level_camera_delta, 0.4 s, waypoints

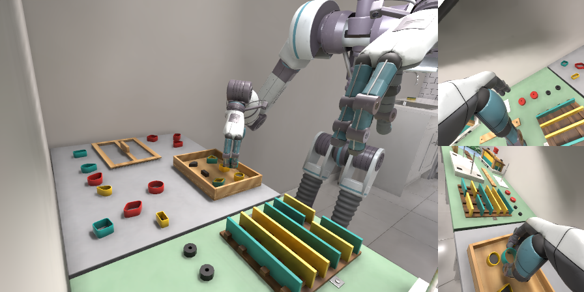R 72 328 776, -1 100 0, -26 -1 -97, 36, tips 22 29 153, 34 85 154, 9 86 155. L 228 83 344, 0 100 0, 78 0 63, 119, tips 22 14 152, 30 -130 154, 6 -130 154. Base. Camera 416, 2 34 94, 100 -7 0

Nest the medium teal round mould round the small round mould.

R528513499500488499485t500509498i500496499m500495498 L500500500
